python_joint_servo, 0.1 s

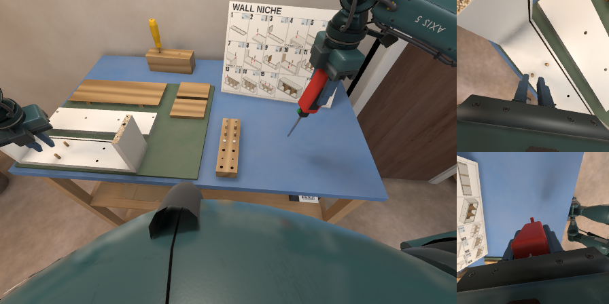R joints 80 58 -72 101 -93 100 -48, 462 -300 1011, 0 1 -100, -100 0 0, 42. L joints 81 62 -94 86 -107 71 54, 529 412 893, 21 13 -97, 42 -91 -3, 18. Torso joints 412. Base. Head -11 54. Camera 101 -13 1330, 58 -11 -81, -18 -98 0
right.servo_j([1.403, 1.019, -1.251, 1.765, -1.619, 1.751, -0.842])
right.gripper.move(0.042)
left.servo_j([1.406, 1.076, -1.632, 1.509, -1.862, 1.234, 0.936])
left.gripper.move(0.018)
torso.move(0.412)
base.move(0.000, 0.000, 0.000)
head.move(-0.184, 0.942)

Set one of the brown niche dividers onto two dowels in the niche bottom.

right.servo_j([1.403, 1.020, -1.250, 1.759, -1.618, 1.750, -0.849])
right.gripper.move(0.032)
left.servo_j([1.406, 1.071, -1.633, 1.507, -1.863, 1.236, 0.939])
base.move(0.002, -0.002, -0.009)
